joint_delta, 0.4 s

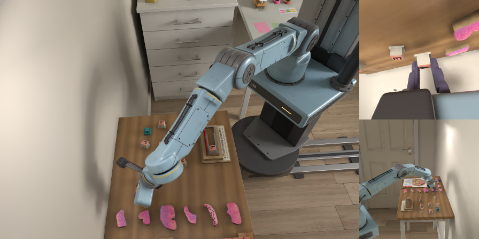R joints -8 71 10 47 -59 59 -119, 818 71 50, 37 -34 -87, 67 74 0, 21. Torso joints 524. Base. Camera 875 426 809, -33 -52 -79, -81 58 -4

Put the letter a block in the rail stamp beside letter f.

R463381436713512525739479 B500500500
